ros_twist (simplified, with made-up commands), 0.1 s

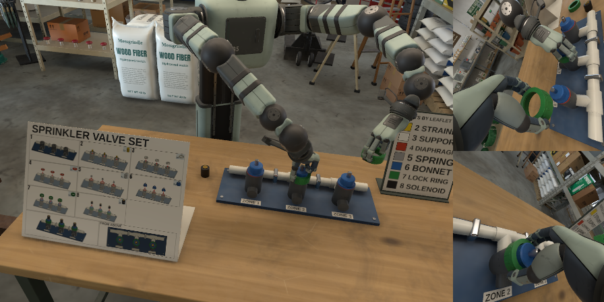R 553 34 96, -1 0 -100, -37 93 0, 56, tips 13 4 105, 20 73 106, 5 72 105, -8 34 55. L 634 196 199, 1 -1 -100, -36 93 -1, 54, tips 14 -6 105, 20 -73 105, 5 -72 106, -8 -35 51. Base. Camera 1172 -449 707, -76 30 -58, 33 94 4

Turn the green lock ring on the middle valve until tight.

right_twist: {linear: {x: -0.003, y: -0.004, z: 0.002}, angular: {x: 0.00, y: 0.00, z: 0.00}}
right_gripper: {position: 0.039}
right_thumb: {thumb_x: 0.012, thumb_y: 0.136, thumb_z: -0.010}
right_index: {index_x: 0.000, index_y: -0.063, index_z: 0.000}
right_middle: {middle_x: 0.000, middle_y: -0.067, middle_z: -0.010}
right_ring: {ring_x: 0.000, ring_y: 0.000, ring_z: 0.000}
left_twist: {linear: {x: -0.003, y: -0.005, z: 0.003}, angular: {x: 0.00, y: 0.00, z: 0.00}}
left_gripper: {position: 0.039}
left_thumb: {thumb_x: 0.000, thumb_y: 0.000, thumb_z: 0.000}
left_index: {index_x: 0.000, index_y: 0.000, index_z: 0.000}
left_middle: {middle_x: 0.000, middle_y: 0.000, middle_z: 0.000}
left_ring: {ring_x: 0.000, ring_y: 0.000, ring_z: 0.000}
cmd_vel: {linear: {x: 0.000, y: 0.000}, angular: {z: 0.00}}
